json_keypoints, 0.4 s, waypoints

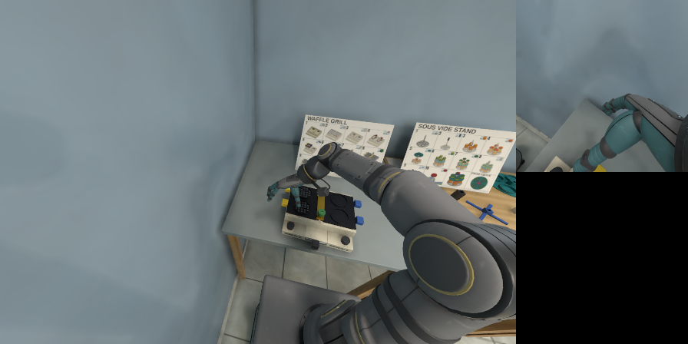R 371 163 210, -17 1 -99, 7 100 -1, 81, tips 13 -10 103, 20 89 104, 5 89 105. Base. Camera 19 176 694, 69 15 -71, 21 -98 0
{"arm": {"points": [391.1, 161.9, 327.8, 367.1, 112.4, 209.9, 374.0, 212.8, 209.3], "thumb": [13.0, -10.3, 103.3], "index": [20.0, 89.2, 104.2], "middle": [5.1, 89.3, 105.1]}, "base": [0.0, 0.0, 0.000]}

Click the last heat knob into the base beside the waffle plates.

{"arm": {"points": [394.1, 170.6, 339.7, 365.3, 122.1, 222.4, 373.0, 222.4, 222.3], "thumb": [13.1, -10.8, 103.5], "index": [20.0, 89.6, 104.6], "middle": [5.0, 89.9, 105.7]}, "base": [0.2, 0.0, 0.000]}
